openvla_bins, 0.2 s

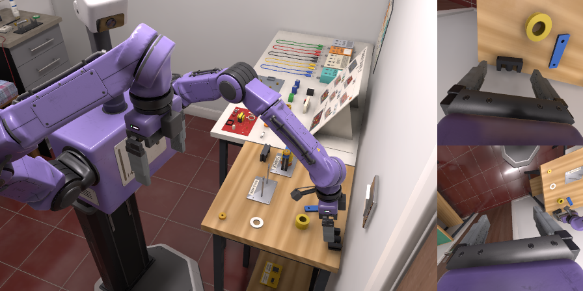R -106 28 671, 1 77 64, 52 -55 66, 94. L 329 232 1073, 21 79 58, 27 -62 74, 94. Base. Camera 941, 0 -77 -64

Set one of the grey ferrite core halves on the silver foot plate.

128 128 128 128 128 128 255 129 130 128 127 123 121 255 128 128 128
